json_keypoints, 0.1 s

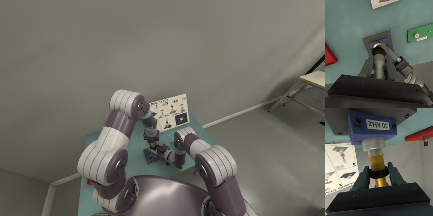R 369 155 120, 40 88 -25, -91 41 0, 51. L 368 151 187, 0 0 -100, 12 -99 0, 33. Base. Camera 21 17 886, 70 13 -70, 19 -98 0
{"right": {"points": [321.6, 48.9, 150.2, 401.5, 140.3, 120.0, 336.9, 169.3, 119.9]}, "left": {"points": [367.8, 151.2, 306.6, 371.1, 124.6, 186.6, 364.8, 177.6, 186.6]}, "base": [0.0, 0.0, 0.000]}

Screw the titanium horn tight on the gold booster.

{"right": {"points": [322.7, 49.3, 150.1, 398.1, 142.8, 120.1, 342.4, 167.8, 119.9]}, "left": {"points": [368.1, 150.7, 304.8, 372.2, 116.6, 184.8, 364.0, 184.5, 184.7]}, "base": [0.1, 0.2, 0.000]}
